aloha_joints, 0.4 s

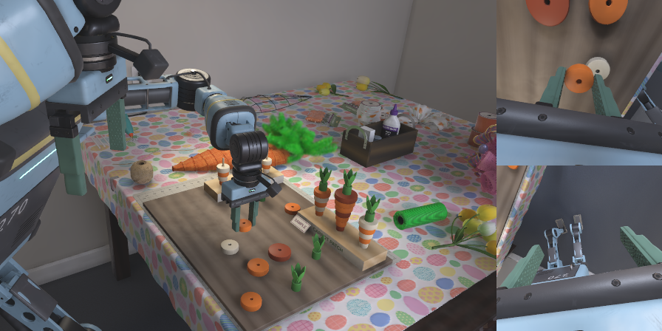R joints 158 43 -81 104 -51 115 -109, 378 -210 454, 0 0 -100, 0 -100 0, 110. L joints 118 43 -98 101 88 -81 9, 520 216 86, -1 -1 -100, -75 -66 1, 38. Torso joints 376. Base. Camera 610 -663 704, -9 88 -46, 99 12 5
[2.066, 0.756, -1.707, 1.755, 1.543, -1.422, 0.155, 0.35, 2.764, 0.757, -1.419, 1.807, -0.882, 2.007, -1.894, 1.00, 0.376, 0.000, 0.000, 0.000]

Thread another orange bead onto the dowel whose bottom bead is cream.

[2.111, 0.919, -1.699, 1.674, 1.588, -1.464, -0.093, 0.26, 2.763, 0.757, -1.420, 1.807, -0.882, 2.007, -1.893, 1.00, 0.376, 0.000, 0.000, 0.000]
